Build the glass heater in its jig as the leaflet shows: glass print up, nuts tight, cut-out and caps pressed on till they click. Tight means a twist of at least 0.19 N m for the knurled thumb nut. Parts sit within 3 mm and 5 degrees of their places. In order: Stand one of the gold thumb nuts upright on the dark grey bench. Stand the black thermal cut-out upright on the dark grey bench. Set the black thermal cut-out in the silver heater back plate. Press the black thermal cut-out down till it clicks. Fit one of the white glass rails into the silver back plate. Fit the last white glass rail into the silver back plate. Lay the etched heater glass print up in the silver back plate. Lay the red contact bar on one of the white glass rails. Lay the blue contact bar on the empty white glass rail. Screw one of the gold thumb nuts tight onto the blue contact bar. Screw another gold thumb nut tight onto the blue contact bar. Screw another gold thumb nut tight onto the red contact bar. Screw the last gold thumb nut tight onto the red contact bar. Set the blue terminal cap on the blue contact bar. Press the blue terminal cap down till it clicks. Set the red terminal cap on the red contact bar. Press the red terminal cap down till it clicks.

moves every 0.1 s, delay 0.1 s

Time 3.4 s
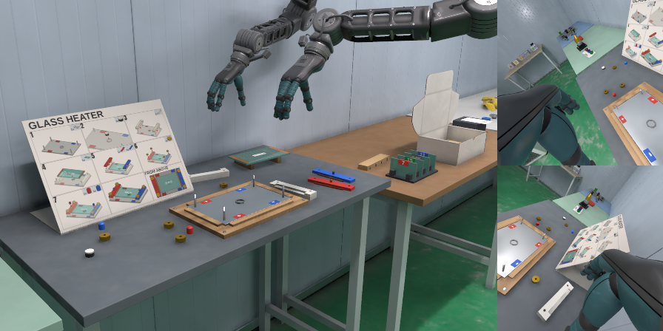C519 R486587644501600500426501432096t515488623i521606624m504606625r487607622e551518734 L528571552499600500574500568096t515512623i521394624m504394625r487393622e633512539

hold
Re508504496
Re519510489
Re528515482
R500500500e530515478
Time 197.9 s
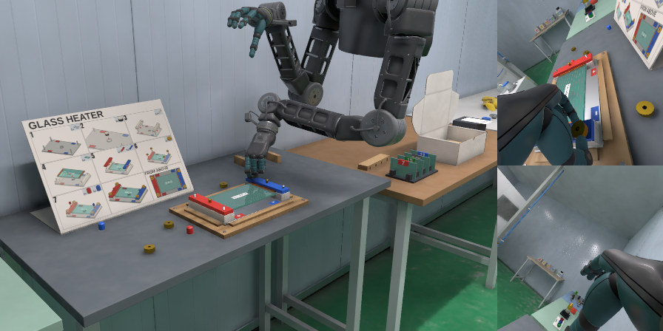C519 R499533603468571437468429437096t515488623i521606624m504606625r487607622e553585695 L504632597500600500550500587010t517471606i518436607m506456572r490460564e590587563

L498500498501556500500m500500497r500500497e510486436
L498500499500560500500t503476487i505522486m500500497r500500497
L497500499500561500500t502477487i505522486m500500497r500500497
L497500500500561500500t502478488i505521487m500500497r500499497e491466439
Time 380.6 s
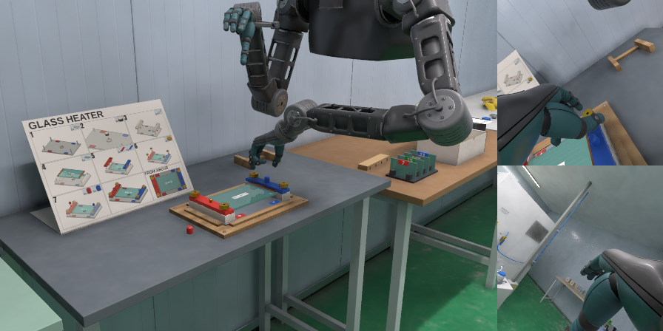C519 R495533556489571430489429430096t515488623i521606624m504606625r487607622e519586661 L513620585489599510570515430035t561441610i527387620m507394630r488451603e604567505

Lt490464470m498467478r496421482
Lt491486489i500494494m499490492r499472486
Lt500503503i497506506m499506504r500494495
Lt498515511i491537524m499546520r501520512
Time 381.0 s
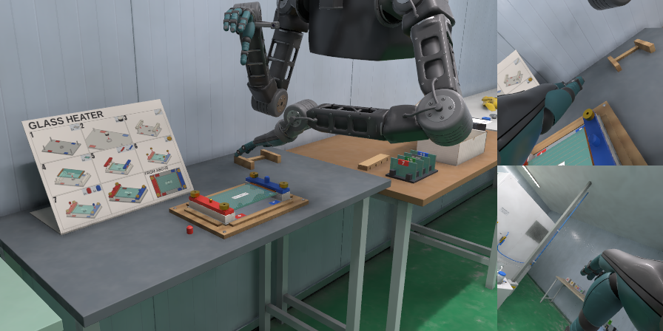C519 R495533556489571430489429430096t515488623i521606624m504606625r487607622e519586661 L513620585489599510570515430027t560398574i526360601m504352607r483361603e604567505

Lt488528514i491570527m500588501r504570511
Lt475539508i496580514m502590463r506594477
Lt468542496i499552501m502555453r506572453
Lt476528492i500521497r503528454
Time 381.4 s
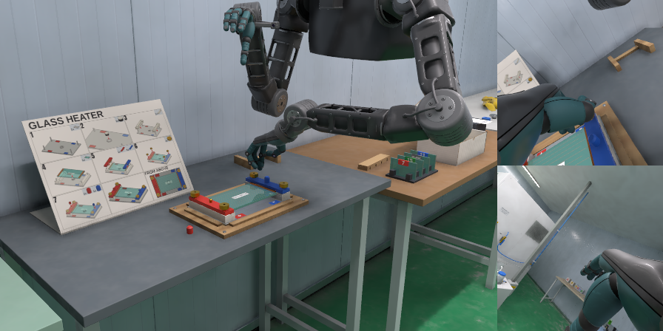C519 R495533556489571430489429430096t515488623i521606624m504606625r487607622e519586661 L513620585489599510570515430000t541431588i517437628m505451596r488448601e604567505

Lt486517494i500507498
Li500502499m501501494r500500492
Li500504499m501500495
L501503500t498501499
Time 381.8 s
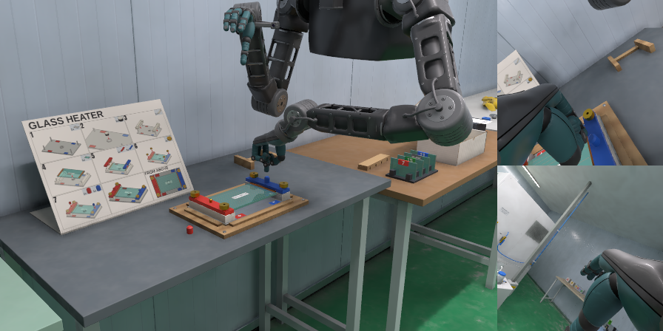C519 R495533556489571430489429430096t515488623i521606624m504606625r487607622e519586661 L513620585489599510570515430000t523455581i517452624m506457575r490460566e604567505

L501507500500500499500
L501508500
L500506500
L500506500
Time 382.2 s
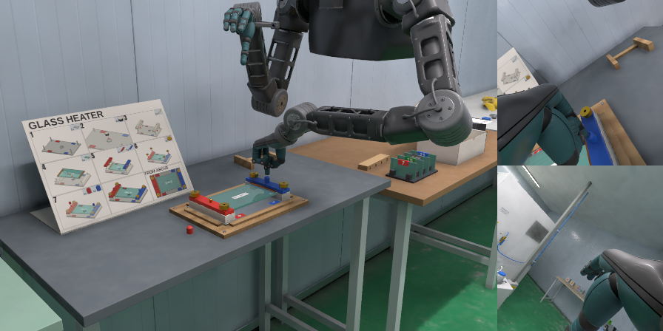C519 R495533557489571430489429430096t515488623i521606624m504606625r487607622e519586661 L513623585490599510570514430000t521456580i517452625m507457574r490460566e604567505

L500508500
L501509500
L502511499
L503515498
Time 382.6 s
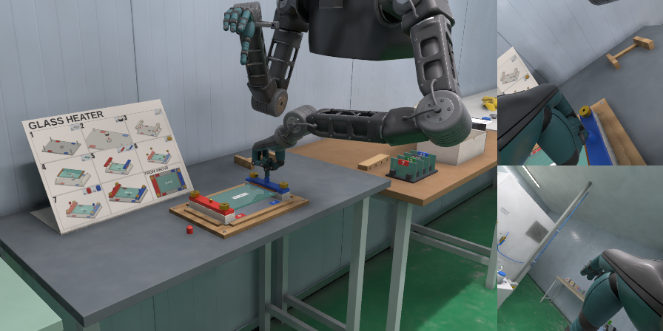C519 R495533556489570430489429430096t515488623i521606624m504606625r487607622e519586661 L512624585489599511570516430000t521456580i518454624m507457574r490460566e604567506

L504518497i499497501
L505521496
L506523496i499495502
L505523494i499494502
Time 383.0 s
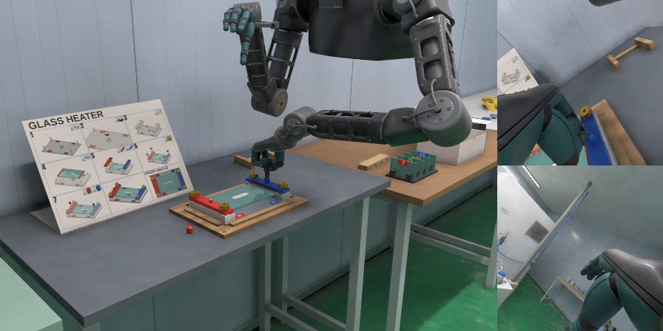C519 R495533556489570430489429430096t515488623i521606624m504606625r487607622e519586661 L512624585488598512570517431000t521456580i518457623m507457574r490460566e604567506

L504523493
L505523495i498490503
L506523497i498489504
L507523498i498488504
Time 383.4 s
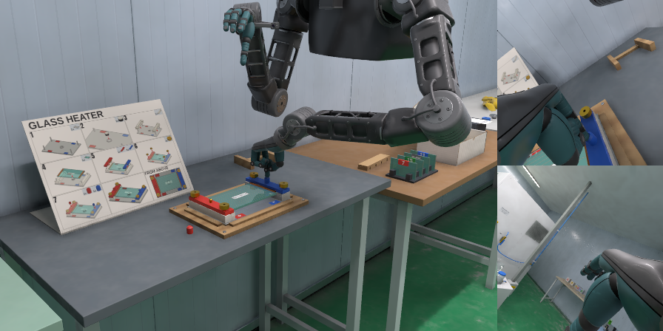C519 R495533556489570430489429430096t515488623i521606624m504606625r487607622e519586661 L512624585488598513570517431000t521457581i518458622m507457574r490460566e603567506

L509523498i498487504
L509523496
L508524495i498489504
L506524495i498487504
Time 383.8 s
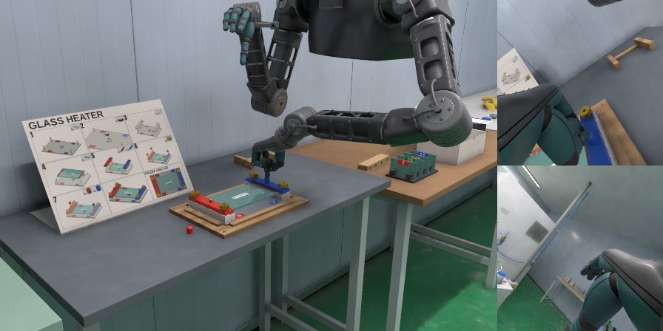C519 R495533556489570430489429430096t515488623i521606624m504606625r487607622e519586661 L512624585488598512570517431000t521457580i518456623m507457574r490460566e604567506

Li498489503
Li497486504
Li498487504
L507523495
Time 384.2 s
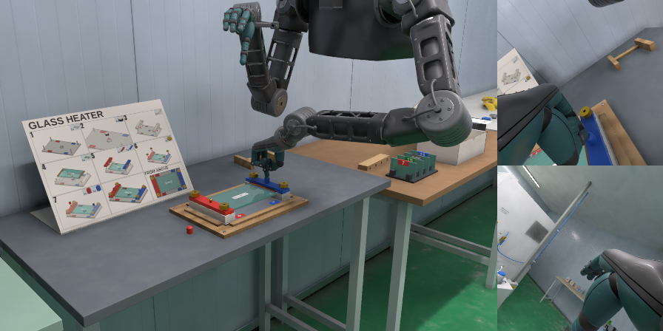C519 R495533556489570430489429430096t515488623i521606624m504606625r487607622e519586661 L512624585488598513570518431000t521456580i518456623m507457574r490460566e604567506

L506517496i497487504
L504509498497500498500
L503502499i497487504
L501495499i498488504
L500491500i498489503e497495496
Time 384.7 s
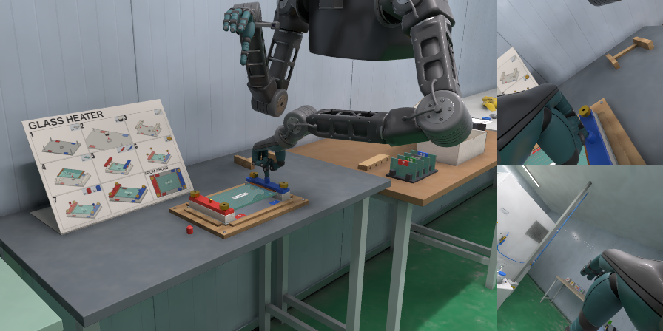C519 R495533556489571430489429430096t515488623i521606624m504606625r487607622e519586661 L513624585489599511570515430000t521456580i517452624m507457574r490460566e604568506

L499488500i500501500
Li501507498
L500497500i501508498
Li501506498
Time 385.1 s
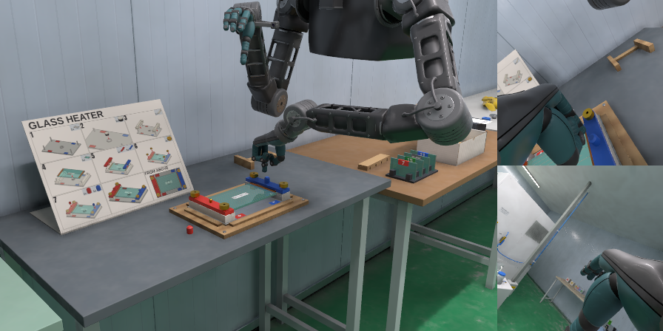C519 R495532556489570430489429430096t515488623i521606624m504606625r487607622e519586661 L513620584489599510570515430000t521456580i516446626m507457574r490460566e603566504

hold
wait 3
L499501500
hold
hold
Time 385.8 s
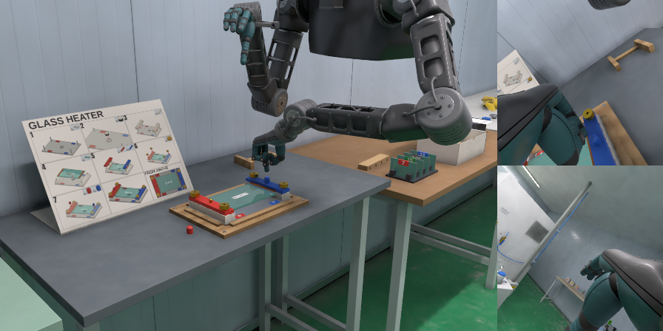C519 R495533556489570430489429430096t515488623i521606624m504606625r487607622e519586661 L513620584489599510570515430000t521456580i517452624m507457574r490460566e603566504

hold
L501504499
L502507499
L502508499
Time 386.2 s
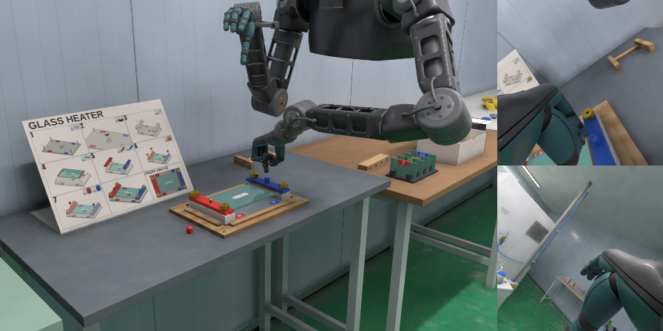C519 R495533556489571430489429430096t515488623i521606624m504606625r487607622e519586661 L513621584489599510570515430000t521456580i517452624m507457574r490460566e603566504

L501507500
L500507500
L500507500
L501508499
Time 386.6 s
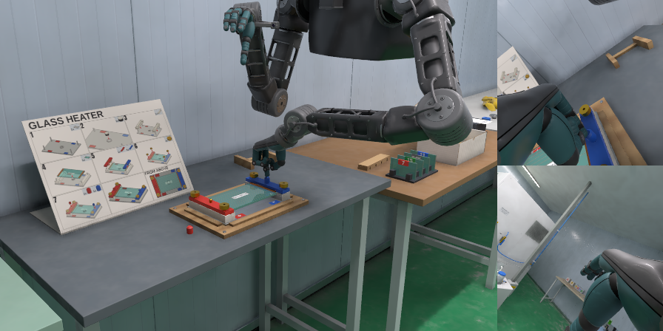C519 R495533556489571430489429430096t515488623i521606624m504606625r487607622e519586661 L513624584489599510570515430000t521456580i517452624m507457574r490460566e603566505

L502511499i499497501
L503515498
L504519497i499496502
L505522496i499496502
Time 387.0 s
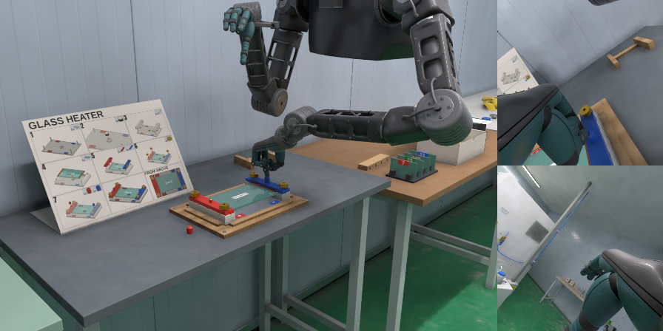C519 R495533556489570430489429430096t515488623i521606624m504606625r487607622e519585661 L512624585488599512570517430000t521456580i518455623m507457574r490460566e603567505

L506525495i499496502
L505526493i499494502
L505525493i499494502
L506525494
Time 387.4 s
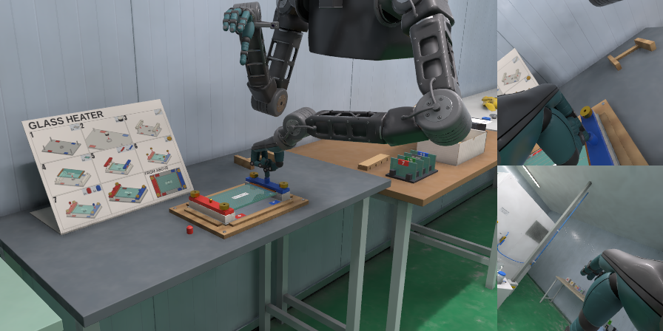C519 R495533557489571430489429430096t515488623i521606624m504606625r487607622e519585661 L511624585487598513570518430000t521456580i518459622m507457574r490460566e603567505

L508525495i498491504
L510525496i498489504
L512525496i498488505
L512525494i498487505
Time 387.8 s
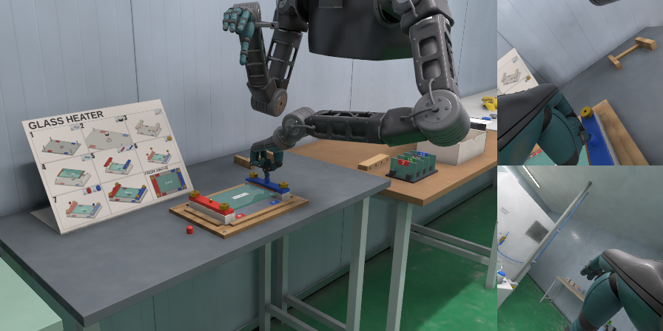C519 R495533556489570430489429430096t515488623i521606624m504606625r487607622e519586661 L511624585487598512570518430000t521456580i519460621m507457574r490460566e603567506

L511526493i498487505
L509526493i498488504
Li497486504
Li497486504
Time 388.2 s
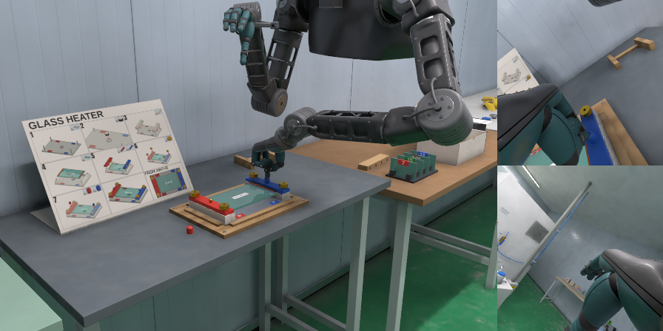C519 R495533556489570430489429430096t515488623i521606624m504606625r487607622e519586661 L512624584488598513570518430000t521457580i518457623m507457574r490460566e604567505

Li497485504
L506525496i497484504
L504518498
L503509499i497483504
L501502500i498486503
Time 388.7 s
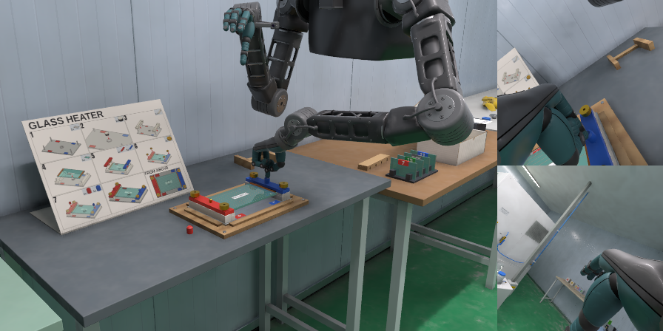C519 R495533556489570430489429430096t515488623i521606624m504606625r487607622e519586661 L513624584488599512570517430000t521456580i518455624m507457574r490460566e604566505

L500495500i498486503
L498490502i498486503
L498488502i500499500
L499493501i501506499
